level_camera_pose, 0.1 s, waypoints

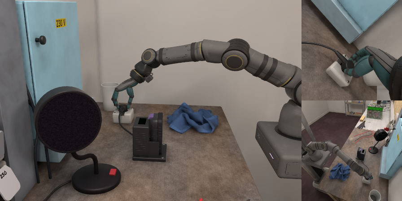R -105 383 1090, -3 100 -6, -100 -3 -4, 25, tips 12 21 104, 17 58 105, 3 58 105. Camera 447, 0 31 95, 100 -1 0
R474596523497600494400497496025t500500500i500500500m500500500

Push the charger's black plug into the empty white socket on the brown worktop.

R474599522498600494400497496009t504539480i500471487m501486495
